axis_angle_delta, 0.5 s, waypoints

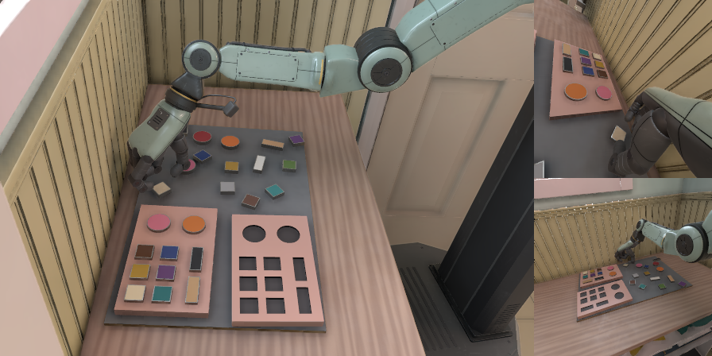R 784 -40 35, 0 0 -100, 83 56 0, 26, tips 22 25 129, 22 88 130, 8 53 89, -13 48 79. Camera 782 713 706, -21 -73 -65, -98 20 9

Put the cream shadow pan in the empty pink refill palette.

position: 0.2 -0.1 -2.3; rotation: 0.00 0.00 -1.00 2.5; gripper: 2.4; thumb: 0.0 0.2 0.0; index: 0.0 -0.2 0.0; middle: 0.0 0.0 -0.1; ring: 0.0 0.0 0.0
